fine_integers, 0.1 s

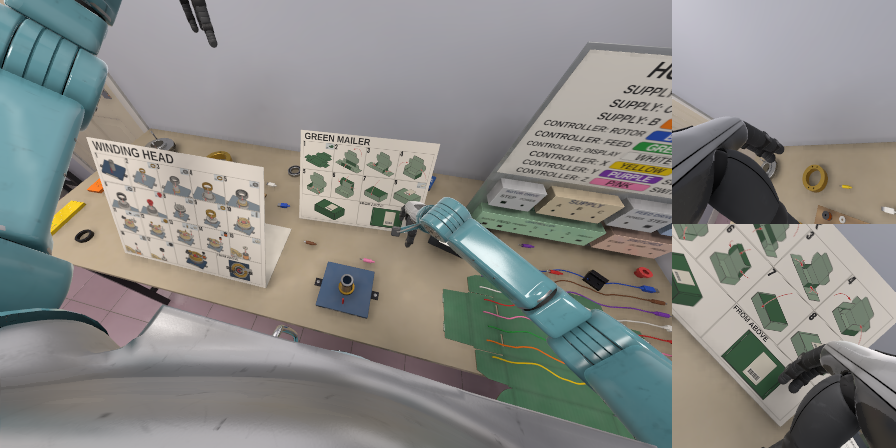R 510 -94 118, 1 0 -100, 99 16 1, 77, tips 15 1 124, 24 92 126, 6 93 125. L 609 419 518, 0 0 -100, -71 -71 0, 96, tips 15 12 123, 21 -106 124, 4 -106 125. Base. Head 14 55. Camera 106 18 664, 56 14 -82, 24 -97 0
50953,-9423,11830,20316,23887,54,7664,1482,92,12434,2399,9222,12557,612,9290,12514,60947,41947,51750,-29016,12017,39,9600,1521,1201,12309,2117,-10567,12424,410,-10620,12530,0,0,0,2444,9559

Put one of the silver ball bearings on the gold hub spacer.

51566,-15248,11930,21069,23293,-60,7706,1498,119,12428,2394,9235,12553,607,9314,12515,60959,41943,51740,-29012,12012,46,9600,1521,1200,12309,2117,-10567,12424,410,-10620,12530,-4,0,0,2435,9557
